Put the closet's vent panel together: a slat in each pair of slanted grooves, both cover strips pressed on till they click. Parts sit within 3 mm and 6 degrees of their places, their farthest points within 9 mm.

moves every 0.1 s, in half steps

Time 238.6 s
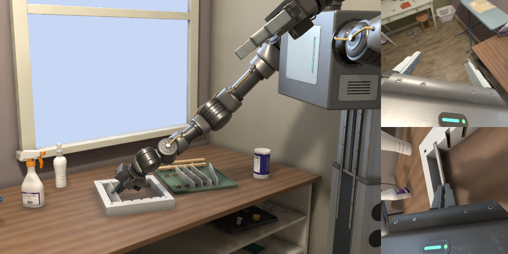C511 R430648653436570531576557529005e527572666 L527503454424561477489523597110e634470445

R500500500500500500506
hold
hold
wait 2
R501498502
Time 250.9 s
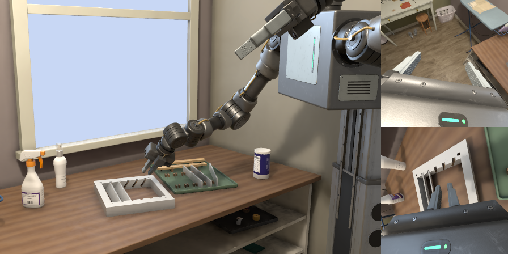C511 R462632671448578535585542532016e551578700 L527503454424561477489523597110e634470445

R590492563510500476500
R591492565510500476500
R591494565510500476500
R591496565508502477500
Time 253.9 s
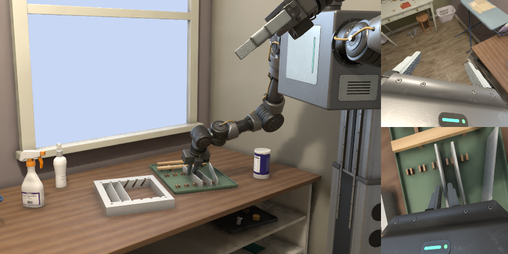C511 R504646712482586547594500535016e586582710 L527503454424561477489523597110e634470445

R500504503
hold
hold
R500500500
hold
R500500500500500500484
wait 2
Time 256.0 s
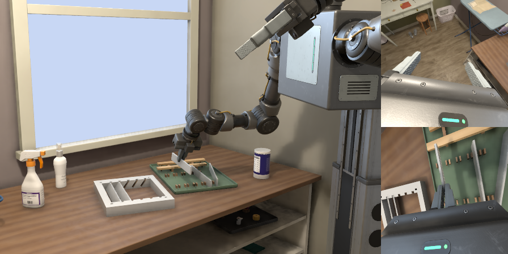C511 R490628698469586540592517535005e581584707 L527503454424561477489523597110e634470445

R418496421487498527500
R420498420486498525500
R420500420486498525500
R419500418486498525500e438492479
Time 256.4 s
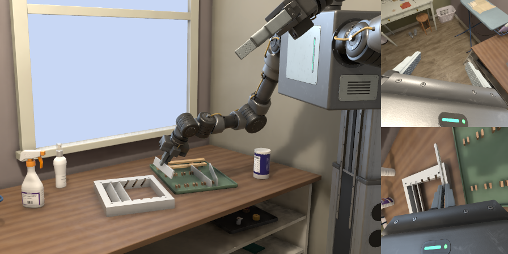C511 R473628681453582532587537533005e567582704 L527503454424561477489523597110e634470445

R419502423486498525500e438494473
R420506420486498525500e441496466
R428516428488498524500e449498463
R445530444490498520500e463502460
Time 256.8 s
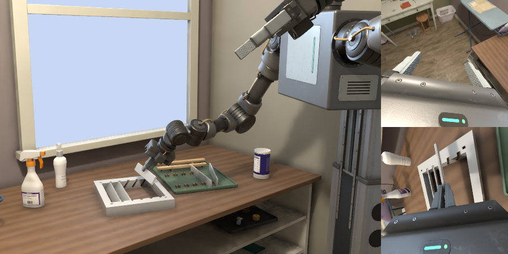C511 R457630666439576524579554530005e554581698 L527503454424561477489523597110e634470445

R466536463494500512500
R485532483497500507500
R496526495
R501514502
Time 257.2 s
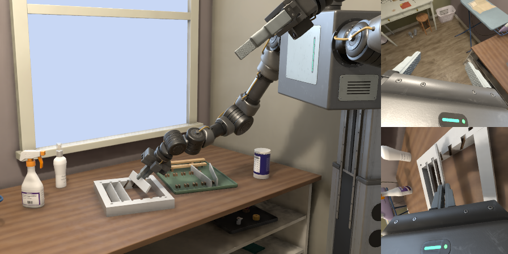C511 R454636662436573523576558529005e551582693 L527503454424561477489523597110e634470445

R501506502
hold
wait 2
R499502498
R497504500
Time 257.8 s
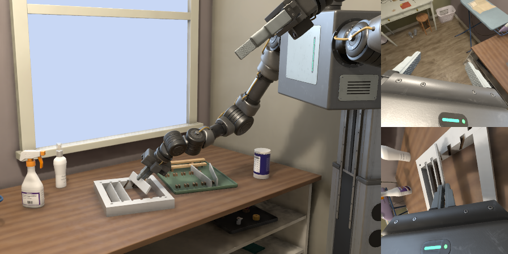C511 R454637662436573523576558529005e551582692 L527503454424561477489523597110e634470445

R496506498
R496508498
R494508499
R494508499499500498500
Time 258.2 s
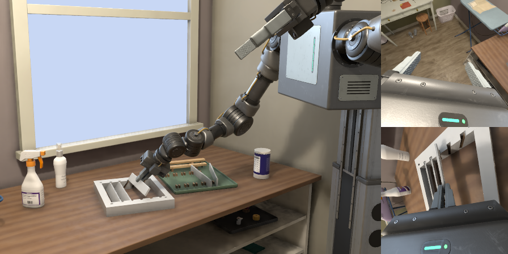C511 R453639662436573523576558529005e551582691 L527503454424561477489523597110e634470445

R493508500
R494508499
R493508500
R494510499
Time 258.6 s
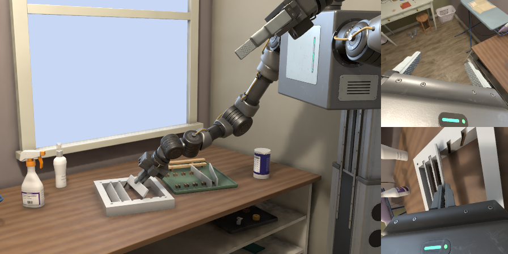C511 R451640662436574523577557529005e550582689 L527503454424561477489523597110e634470445

R494508499
R496508498
R496508498503500500500
R493508497503502500500
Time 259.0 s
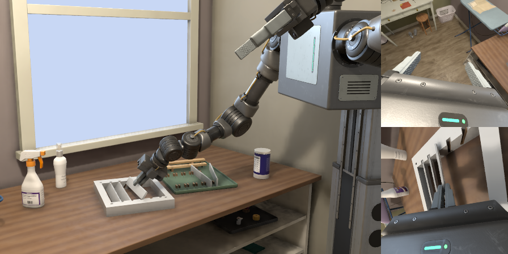C511 R450642661436574523577557529005e549582688 L527503454424561477489523597110e634470445

R493508497503502500500
R496508498503502500500
R496508498504502502500
R495508496
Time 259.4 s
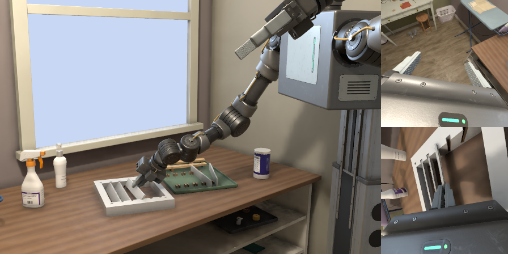C511 R449644661436573526577557529005e547582685 L527503454424561477489523597110e634470445

R493508497501502502500
R495508496501502502500
R496508498503502500500
R496508498503502500500
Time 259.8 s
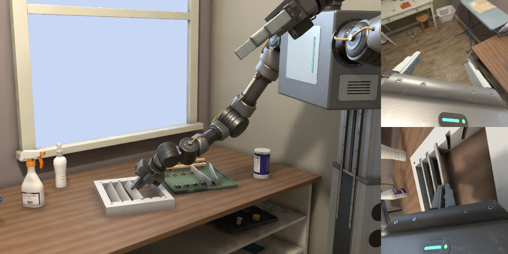C511 R448646660436572528577557529005e545582683 L527503454424561477489523597110e634470445

R494508499
R496506498
hold
R499500498501502502500
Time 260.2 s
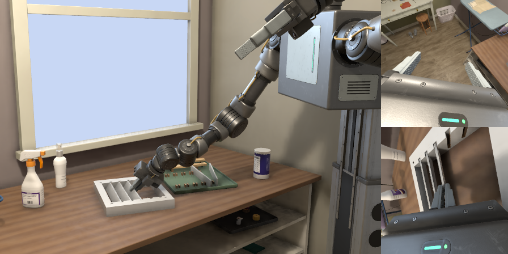C511 R447647660436571529577557529005e544582681 L527503454424561477489523597110e634470445

hold
R500500500500500500500
hold
hold
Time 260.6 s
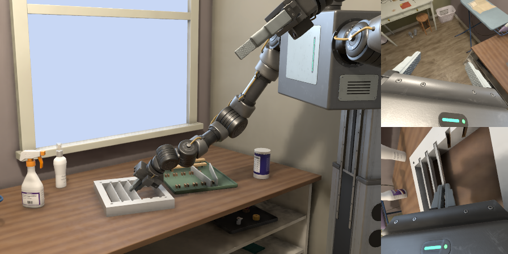C511 R447647660436571529577557529005e544582680 L527503454424561477489523597110e634470445

R500500500500500500510
R500500500500500500506
hold
hold
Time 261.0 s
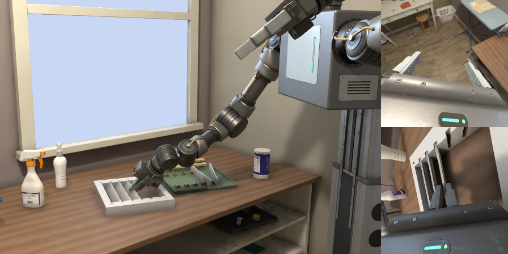C511 R447647660436571529577557529011e544582680 L527503454424561477489523597110e634470445

R503498500
R507492503
R514480505
R520466508
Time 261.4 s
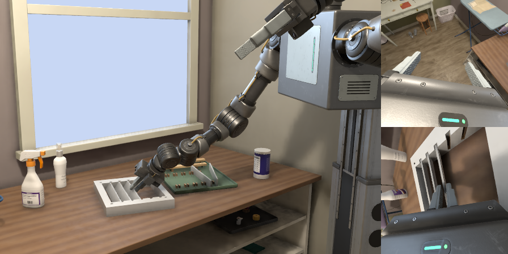C511 R448645660436571529577557529011e545582683 L527503454424561477489523597110e634470445

R528452514500500497505
R538444522504500492500
R553448536505500486500
R574466550506500481500
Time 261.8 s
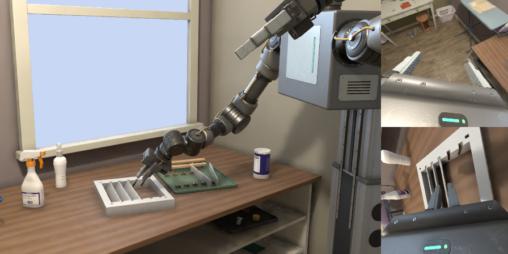C511 R457635665440574531580553530016e549580694 L527503454424561477489523597110e634470445

R588480560508500480500
R592486562509500479500
R593488564510500476500
R592490562508500474500
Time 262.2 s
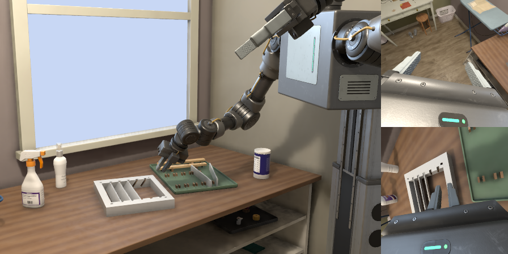C511 R476631677452580535587538533016e562579707 L527503454424561477489523597110e634470445

R593492561510500476500
R593494561508500477500
R593496561508500477500e566494529
R595498562510502476500e561490530
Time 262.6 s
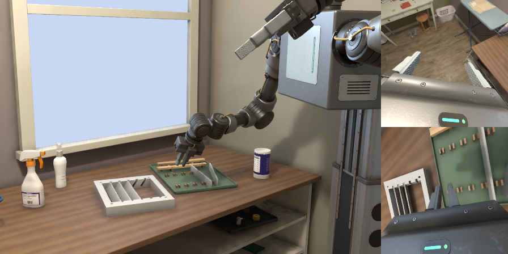C511 R495629690466585539591520535016e577579713 L527503454424561477489523597110e634470445

R593500564510502476500e563488529
R590506563510500476500
R573522560508500480500
R543542556506500488500
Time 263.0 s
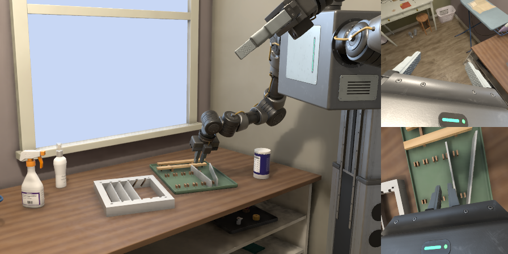C511 R513631703480587544593503536016e591577717 L527503454424561477489523597110e634470445

R514552544503500493500
R499546530
R496532518
R497516510
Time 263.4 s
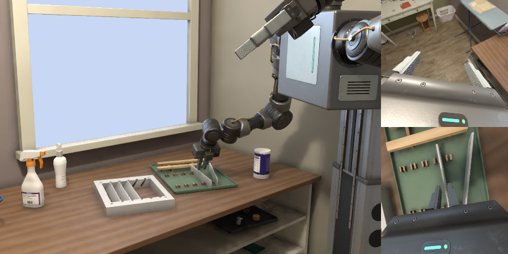C511 R515640710483587545593500536016e596580713 L527503454424561477489523597110e634470445

R498506504
hold
hold
hold
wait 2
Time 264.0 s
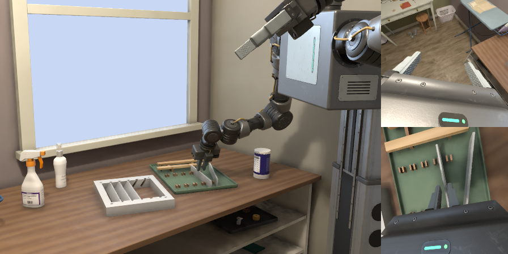C511 R515641711483587545593500536016e596580712 L527503454424561477489523597110e634470445

R498502501
R498504504
R498508504501502502500
R498510504
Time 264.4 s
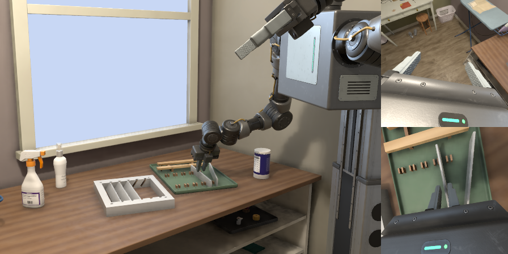C511 R514642711482587546594500535016e595581712 L527503454424561477489523597110e634470445

R499510506
R499510506
R499508506
R498508504
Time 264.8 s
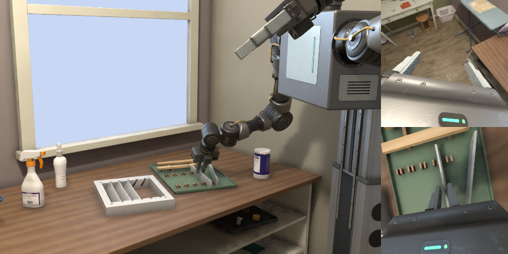C511 R514644713482587546594500535016e595581711 L527503454424561477489523597110e634470445

R498510504
R497510507
R499508506
R500506503
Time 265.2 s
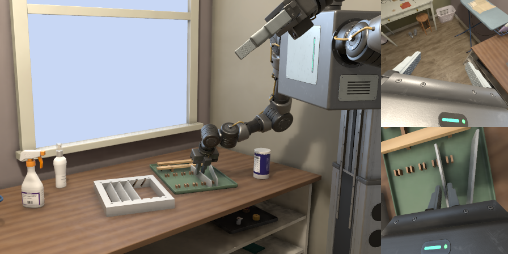C511 R514646714482587546594500535016e596582710 L527503454424561477489523597110e634470445

R500504503
hold
R500500500
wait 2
R500500500500500500484
hold
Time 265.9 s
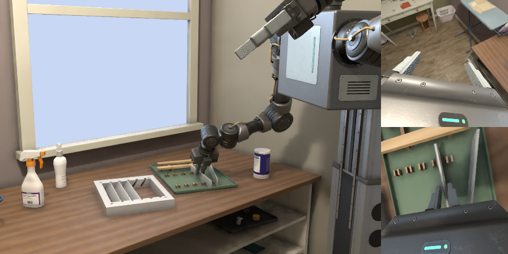C511 R514646714482587546594500535016e595582710 L527503454424561477489523597110e634470445

hold
hold
hold
hold
R500496500
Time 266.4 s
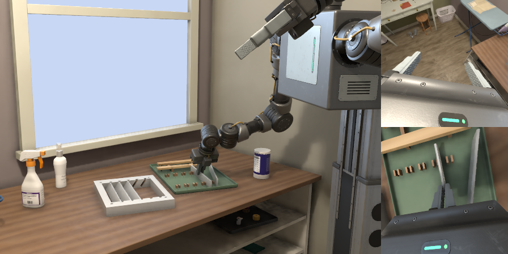C511 R514646714482587546594500535005e595582710 L527503454424561477489523597110e634470445

R500490500
R500476500
R500454500
R494436495
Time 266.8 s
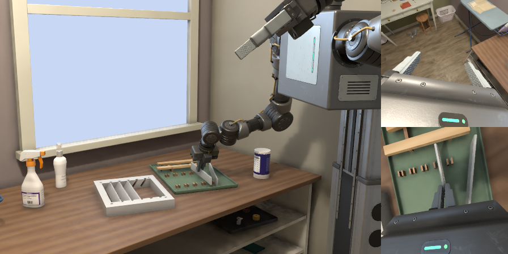C511 R514641714482587546594500535005e596581712 L527503454424561477489523597110e634470445

R484426485498500504500
R464438467495500511500
R437464444491498519500
R421484429488498524500
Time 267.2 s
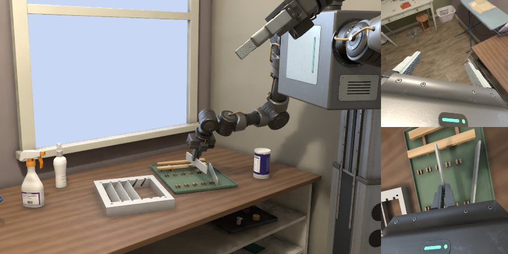C511 R506629707475587543593509536005e591580713 L527503454424561477489523597110e634470445

R415492423486498525500
R417496422486498525500
R418498421486498525500
R418500421487500527500
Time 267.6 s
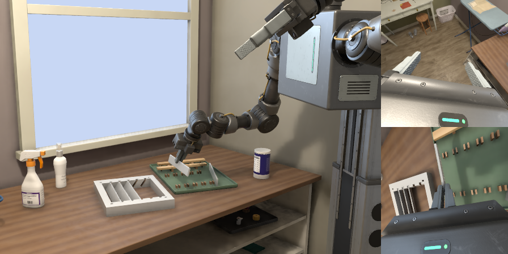C511 R488628690459585534589529535005e579583708 L527503454424561477489523597110e634470445

R417500422487500527500e442506468
R418504424486498525500e452514454
R418508421486498525500e454514450
R428514431488498524500e460512452
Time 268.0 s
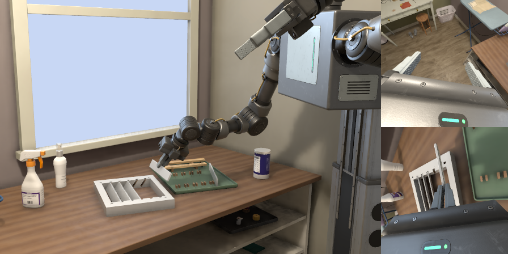C511 R470628674444579526582548531005e566584700 L527503454424561477489523597110e634470445

R443530445490498520500
R464538464494498512500
R485534483
R498526497498500501500
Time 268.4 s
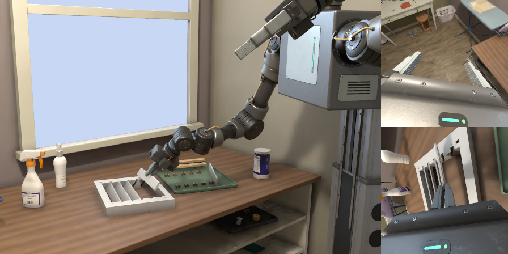C511 R462635666437574522577557530005e562586692 L527503454424561477489523597110e634470445

R503516500
hold
hold
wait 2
R498502501
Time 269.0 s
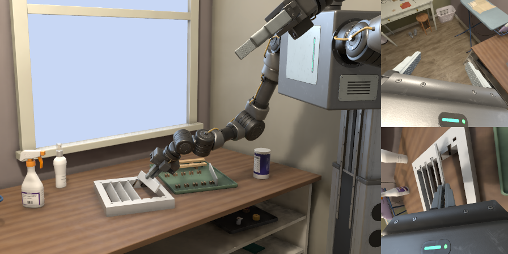C511 R462637666436574522577557529005e563587691 L527503454424561477489523597110e634470445

R497504500
R496506498
R496508498501500502500
R496510498
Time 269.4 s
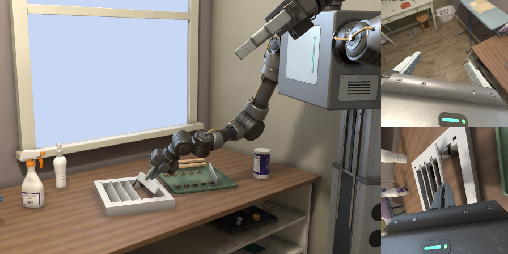C511 R461638665436574522577557529005e562587690 L527503454424561477489523597110e634470445

R494510499
R493508500
R493506500
R494508499
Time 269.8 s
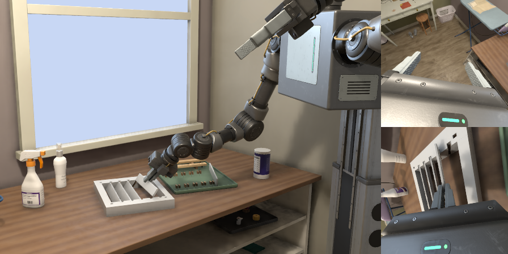C511 R460640665436574522576557529005e561587689 L527503454424561477489523597110e634470445

R494508499
R494508499
R494508499
R494508499
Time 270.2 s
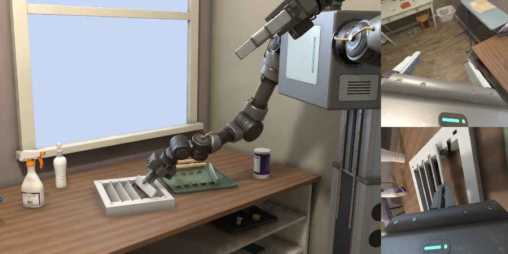C511 R459642665436574522576557529005e561587688 L527503454424561477489523597110e634470445

R494508499501502502500
R494508499503502500500
R494508499503502500500
R493508497503502500500
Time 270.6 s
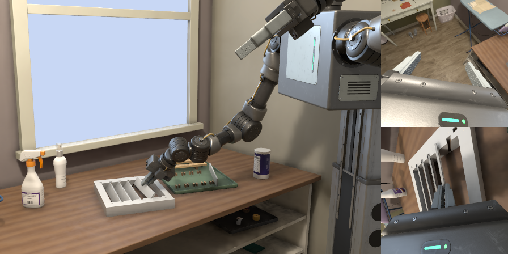C511 R458643664436573524577557529005e559587686 L527503454424561477489523597110e634470445

R493510497503502500500
R493510497501502502500
R494508499501502502500
R494508499503502500500
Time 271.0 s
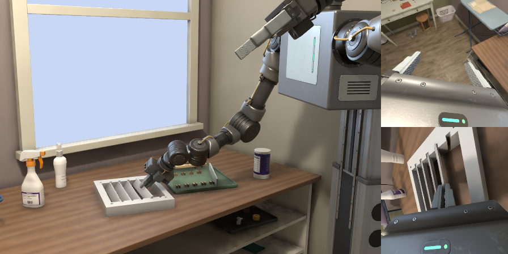C511 R456646664436572526576558529005e557587683 L527503454424561477489523597110e634470445

R494508499503502500500
R496508498
R496506498501500502500
hold
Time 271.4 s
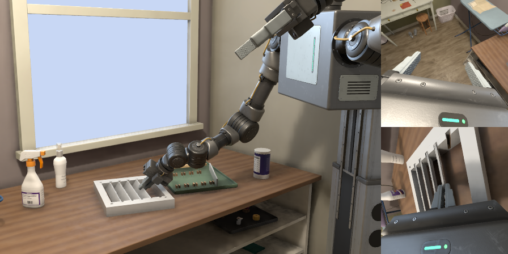C511 R455647663436571528576558529005e555587682 L527503454424561477489523597110e634470445

hold
hold
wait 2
R500500497
hold
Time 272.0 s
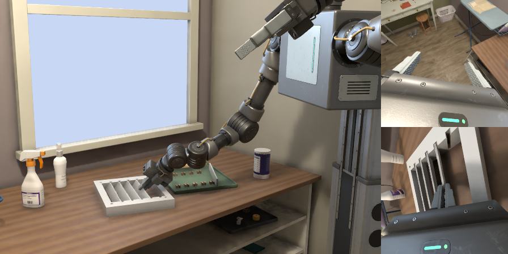C511 R455647663436571528576558529005e555587681 L527503454424561477489523597110e634470445

hold
hold
R498500501500500500510
R500500500500500500506
hold
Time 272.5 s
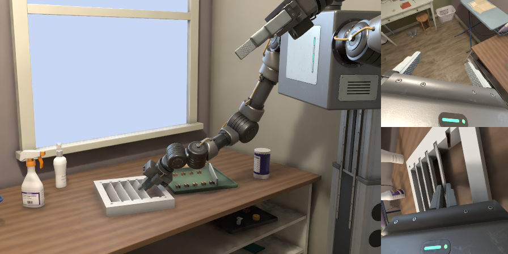C511 R455647663436571528576558529011e555587681 L527503454424561477489523597110e634470445

R500500500
R501496502
R505492504
R512482503
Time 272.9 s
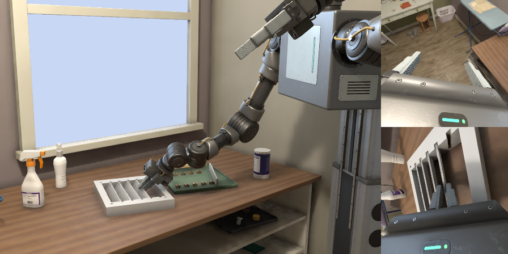C511 R456646663436571528576558529011e555587682 L527503454424561477489523597110e634470445

R520468508
R528454514500502497505
R534444523503504493500
R549448534505506489500
